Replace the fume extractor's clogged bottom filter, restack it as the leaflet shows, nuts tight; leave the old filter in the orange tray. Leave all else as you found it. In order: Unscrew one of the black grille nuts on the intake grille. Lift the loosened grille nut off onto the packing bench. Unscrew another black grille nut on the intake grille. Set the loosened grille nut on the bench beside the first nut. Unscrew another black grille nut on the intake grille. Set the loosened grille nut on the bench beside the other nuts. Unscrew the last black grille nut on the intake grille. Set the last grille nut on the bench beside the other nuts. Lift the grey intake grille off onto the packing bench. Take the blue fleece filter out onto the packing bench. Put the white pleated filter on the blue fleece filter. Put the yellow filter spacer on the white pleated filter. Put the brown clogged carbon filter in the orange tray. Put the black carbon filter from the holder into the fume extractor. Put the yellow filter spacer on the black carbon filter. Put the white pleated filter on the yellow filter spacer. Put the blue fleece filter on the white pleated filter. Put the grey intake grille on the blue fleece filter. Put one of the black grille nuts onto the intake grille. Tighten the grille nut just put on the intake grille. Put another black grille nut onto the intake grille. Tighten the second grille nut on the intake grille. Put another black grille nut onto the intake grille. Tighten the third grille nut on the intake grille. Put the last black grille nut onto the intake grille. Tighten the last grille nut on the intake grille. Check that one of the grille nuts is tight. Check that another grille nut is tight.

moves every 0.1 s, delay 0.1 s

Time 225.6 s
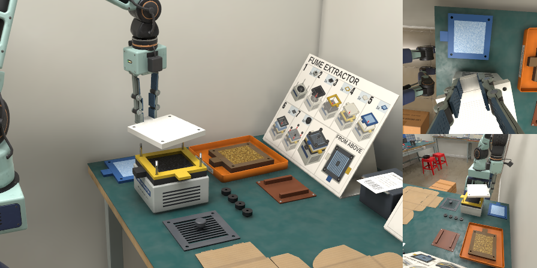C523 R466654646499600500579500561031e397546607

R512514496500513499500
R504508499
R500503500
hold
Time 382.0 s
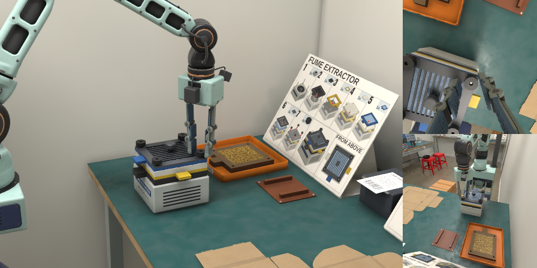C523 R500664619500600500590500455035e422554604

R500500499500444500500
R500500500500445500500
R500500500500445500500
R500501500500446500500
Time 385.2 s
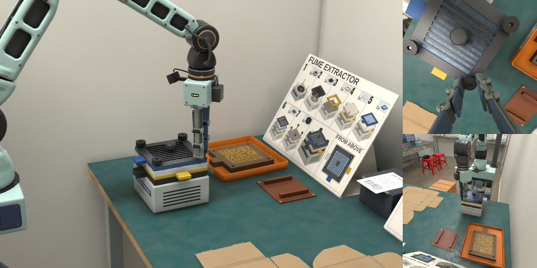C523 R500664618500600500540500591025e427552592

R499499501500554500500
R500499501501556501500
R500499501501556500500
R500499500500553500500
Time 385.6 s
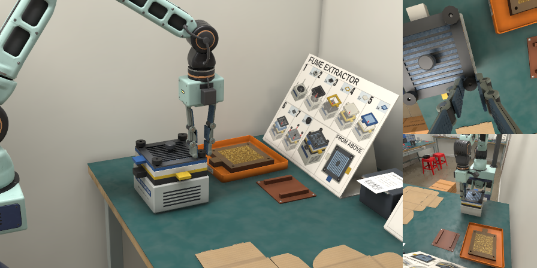C523 R500664619500600501595500532024e425553597

R500499500500540500500
R500500500500489500500
hold
hold
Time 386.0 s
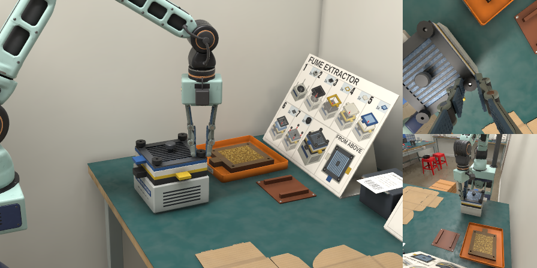C523 R500664619500600501599500511023e424553600

hold
hold
R500500500500515500500
R500500500500530500500
R500500500500537500500
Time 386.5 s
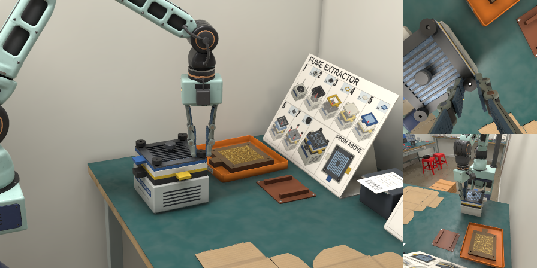C523 R500664619500600501600500503023e424553600

R499500500500536500500
R499500500500523500500
R499500500500510501500
hold
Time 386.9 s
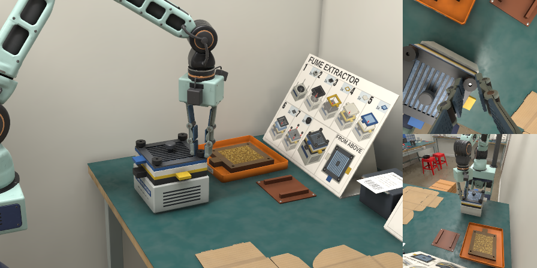C523 R500664619501600501592500461024e423554603

hold
R499500500500502500522
hold
hold
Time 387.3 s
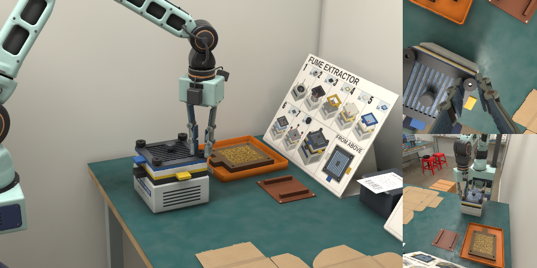C523 R500664619500600500591500458026e423554603

hold
R500498500
R500492500
R499485501500498500500
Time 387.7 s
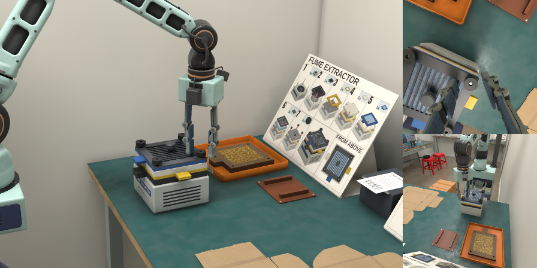C523 R500664619500600500590500457046e423554603

R496481508500493500500
R492480517500486500500
R486484529500477500500
R482489537500470500500
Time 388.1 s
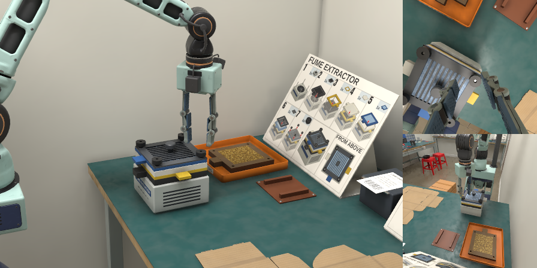C523 R498657622500600501595500468046e420552601

R481494541499467500500
R481499539499468500500
R485507530500478500500
R491512520500488500500
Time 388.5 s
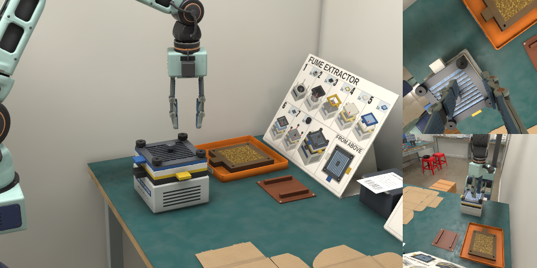C523 R490653639500600500599500515046e416551604

R496513510500494501500
R499509503
R500505500501500500500
hold
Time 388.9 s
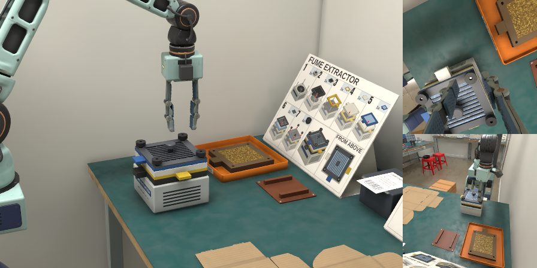C523 R488658645500600499596500526046e417553606

R500500500
hold
R500501500
R501507500
R501513499
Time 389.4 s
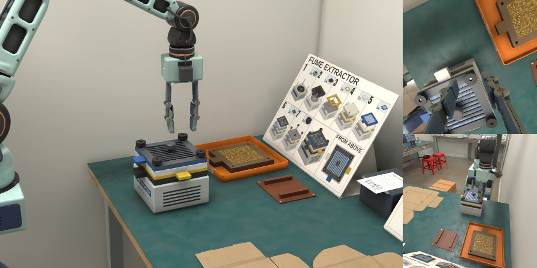C523 R488659645500600500597500526046e417553606

R501513499500501500500
R501509500
R500504500
hold
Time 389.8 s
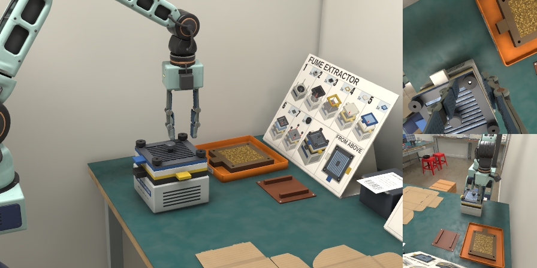C523 R488664645500600500597500525046e419554607

hold
R500500500500500500468
hold
hold
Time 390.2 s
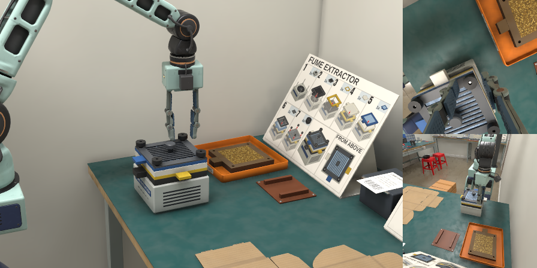C523 R488664644500600500597500525041e419554607

hold
hold
hold
R500500500500502500500
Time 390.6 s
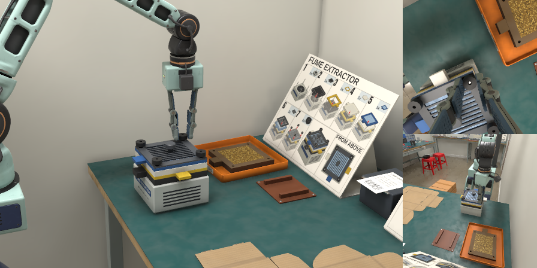C523 R488664645500600500597500525025e419554608

R500500500500511500500
R500500500500522500500
R500500500500528500500
R500500500500527500500
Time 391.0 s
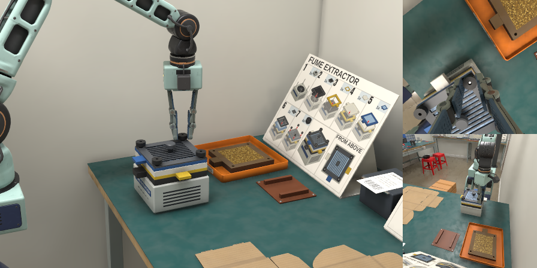C523 R488664645500600500600500504025e418554608

R500500500500517500500
hold
hold
R500500500500501500523
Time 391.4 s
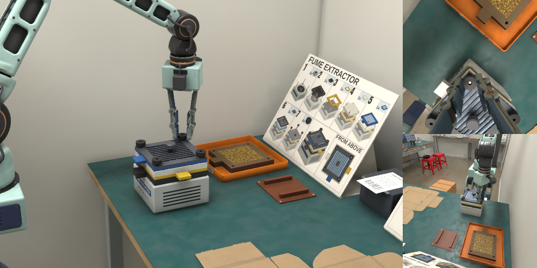C523 R488664645500600500599500484023e417555610

hold
hold
hold
hold
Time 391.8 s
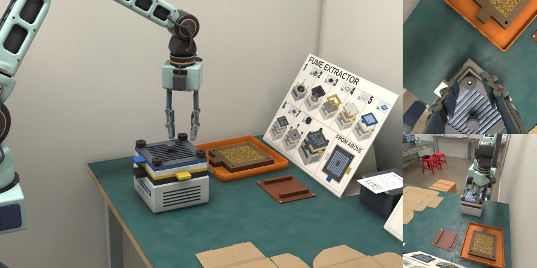C523 R488664644500600500599500484047e417555610

hold
R500498500
R500492500
R499485498500499500500
R496481490500498500500
